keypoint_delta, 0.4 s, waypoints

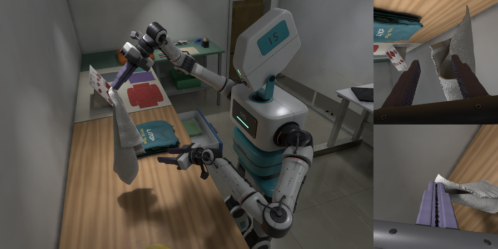R -298 417 918, -68 69 -24, 50 68 54, 3. L -125 730 854, -74 40 53, -58 0 -81, 58. Base. Camera 1822, -2 56 83, 100 4 0

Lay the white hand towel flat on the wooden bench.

R503498494499501507498496497 L504509505498499499497499500 B500500501
